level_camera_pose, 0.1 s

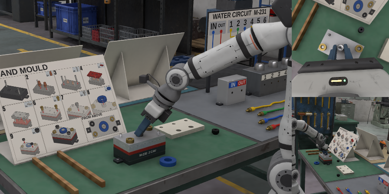R -9 538 1374, -51 84 20, 36 0 93, 23. Base. Camera 624, 0 30 95, 100 -1 0
R498635593449584520536500593023 B500500500

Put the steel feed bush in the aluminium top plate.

R498635593449584520536500593038
